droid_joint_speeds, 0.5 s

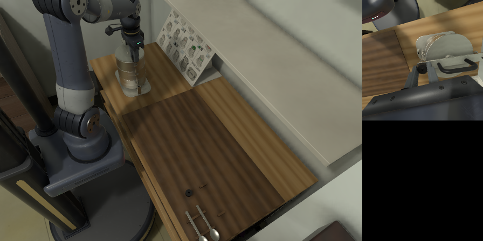R joints -39 19 95 0 65 36, 365 242 213, 1 0 -100, -5 100 0, 24. Torso joints 453. Base. Camera 69 -564 907, 35 48 -80, 86 -51 7

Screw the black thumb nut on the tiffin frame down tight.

[0.01, 0.01, -0.02, 0.02, 0.02, 2.01, 1.00, 0.000, 0.000, 0.000, 0.000]
